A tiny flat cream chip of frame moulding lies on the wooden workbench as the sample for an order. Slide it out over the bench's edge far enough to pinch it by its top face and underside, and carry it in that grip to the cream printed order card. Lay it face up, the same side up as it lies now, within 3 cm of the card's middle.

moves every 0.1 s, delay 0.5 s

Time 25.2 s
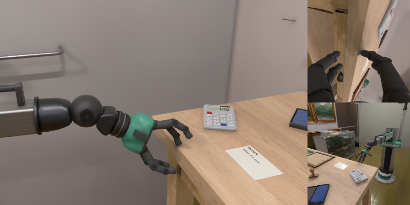C523 R519603419585550518541417538050t518447647i518513647m482541647r482448647e443573402

Rt500507500r500506500
Rt500507500r500506500
Rt500507500r500506500
Rt500507500r500506500
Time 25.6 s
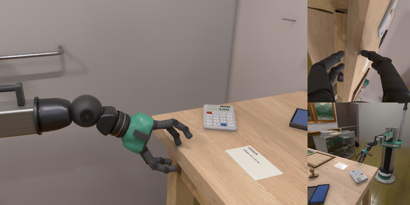C523 R519603419585550518541417538037t518459647i518513647m482541647r482454647e443573402

Rt500507499r500506499
Rt500507499r500506499
Rt500507499r500506499
Rt500506499r500505499
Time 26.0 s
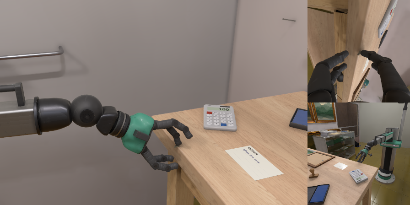C523 R519603419585550518541417538027t518470647i518513647m482541647r482462647e443573402

Rt500506499r500505499
Rt500506500r500504500
Rt500506499r500504500
Rt500506499r500503500
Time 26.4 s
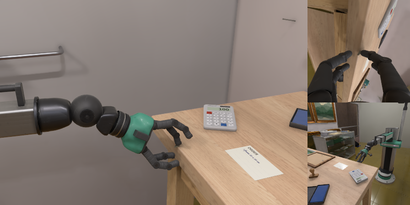C523 R519603419585550518541417538018t518479646i518513647m482541647r482469646e443573402

Rt500507499r500504500
Rt500506499r500504500
Rt500507498r500504500
Rt500507497r500504499
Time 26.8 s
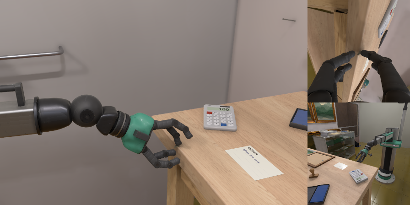C523 R519603419585550518541417538010t518486646i518513647m482541647r482474645e443573402

Rt500507497r500504499
Rt500506498r500504499
Rt500504499i500496499r500504500
Ri500495498
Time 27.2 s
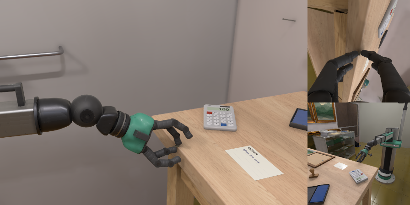C523 R519603419585550518541417538004t518494644i518513647m482541647r482479645e443573402

Rr500504500
R500500500
hold
hold
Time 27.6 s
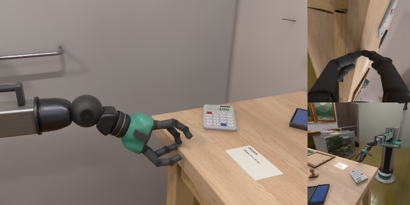C523 R520603419585550518541417538000t518499642i518515648m482541647r482482644e443573402

R500496500e500496500
R500489500e500489500
R500481500e499483500
R500475500e499479500
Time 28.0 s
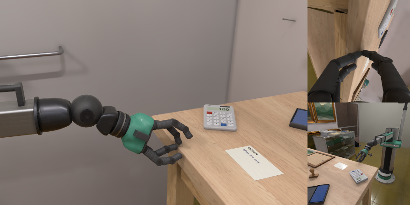C523 R519603419585550518541417538000t518499643i518515648m482541647r482487644e443573402

R500472500e498478499
R500474500e498478499
R500476500e499479500
R500476500e499479500
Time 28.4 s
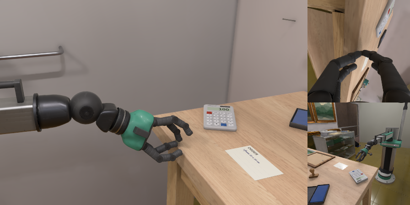C523 R520600419585550518541417538000t518499643i518515648m482541647r482487644e443571402

R500475500e499479500
R500476500e500479500
R500480500e501479500
R500488500e502484500
